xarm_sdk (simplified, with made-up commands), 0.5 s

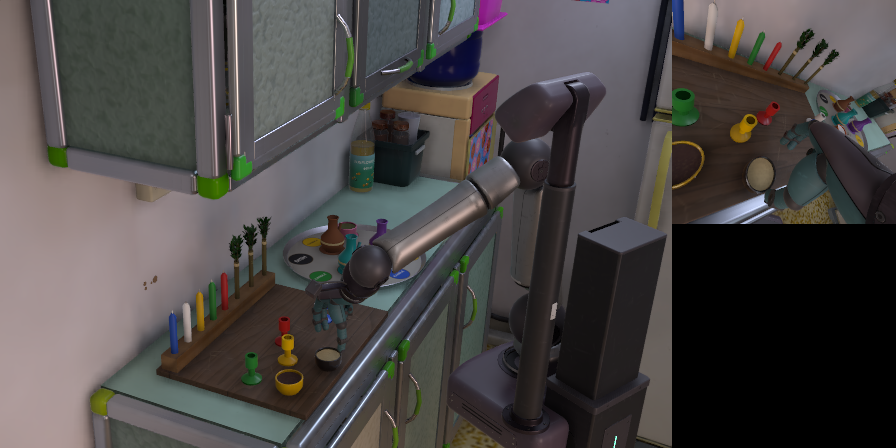R 289 355 75, 0 0 -100, 99 -16 1, 69, tips 15 5 125, 24 89 125, 7 89 125, -10 40 66, -21 39 60. Base. Camera -867 1236 976, 72 -55 -41, -60 -80 3
arm.set_servo_cartesian([288.9, 354.8, 75.0, 179.7, 0.1, 80.8])
arm.set_gripper_position(611)
arm.move_thumb(14.7, 4.8, 124.5)
arm.move_index(23.9, 88.7, 125.3)
arm.move_middle(6.5, 88.8, 125.0)
arm.move_ring(-10.1, 40.0, 66.1)
arm.move_little(-21.1, 39.3, 59.7)
base.move(0.0, 0.0, 0.0)

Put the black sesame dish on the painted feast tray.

arm.set_servo_cartesian([275.6, 369.7, 69.4, 179.8, -0.2, 80.0])
arm.set_gripper_position(615)
arm.move_thumb(14.8, 4.5, 124.5)
arm.move_index(23.9, 89.0, 125.3)
arm.move_middle(6.5, 89.0, 125.0)
arm.move_ring(-10.2, 39.5, 65.2)
arm.move_little(-21.7, 39.4, 59.3)
